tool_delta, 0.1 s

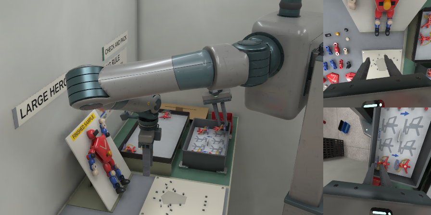R 311 809 1608, 27 96 -6, -93 28 24, 19. L -34 756 1136, 0 100 0, 12 0 99, 54. Base. Camera 907, 1 41 91, 100 -2 0

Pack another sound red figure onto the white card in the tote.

R500505518500500500495 L500500500 B500500500
